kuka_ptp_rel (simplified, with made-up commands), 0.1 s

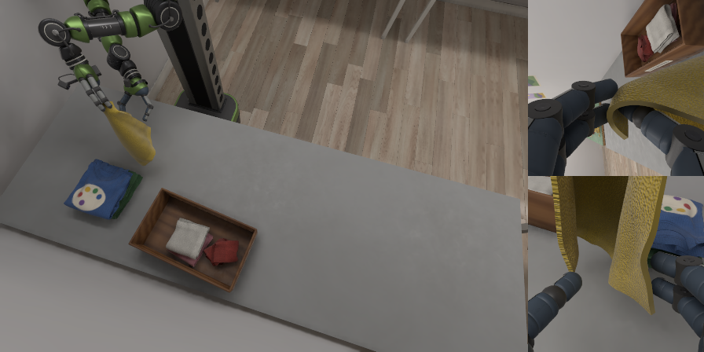R joints -40 -10 85 53 -18 41, 485 71 967, 89 17 -42, 26 -95 16, 56, tips 0 -37 146, 12 36 147, -12 36 146. L joints -37 11 98 -33 -104 77, 560 98 1149, 61 73 -31, -20 -24 -95, 0, tips 0 9 146, 12 -7 147, -12 -7 148. Torso joints 832. Base. Camera 887 732 1835, -33 -9 -94, -28 96 1

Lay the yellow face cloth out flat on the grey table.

R: GRIP(56.1)
